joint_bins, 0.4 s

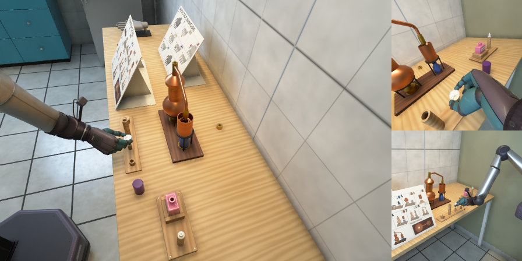R joints -17 65 26 106 41 -63 34, 564 281 76, 55 53 -65, 69 -72 0, 14, tips 15 25 124, 16 65 125, 6 44 70, -10 40 61, -21 40 56. Torso joints 710. Base. Camera 743 -242 724, 10 65 -75, 99 -7 8

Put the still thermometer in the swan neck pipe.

129 98 136 110 166 155 85 0 128 128 128 128 128 128 128 128 126 128 128 126 128 128 126 128 128 128 128
